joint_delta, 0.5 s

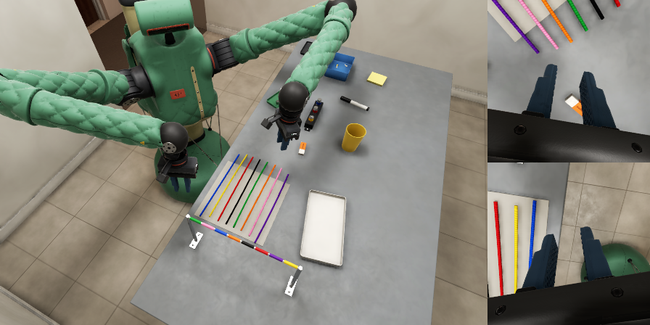R joints -35 137 47 117 115 -75 92, 669 -227 917, 13 -9 -99, -56 -83 0, 27. L joints 131 41 -115 109 -58 82 -44, 690 146 939, -1 -6 -100, -97 24 0, 27. Torso joints 357. Camera 1195 -302 1728, -51 30 -81, 50 87 0

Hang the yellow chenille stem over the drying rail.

R402562565443438468696500 L548452451604500373932500 T499
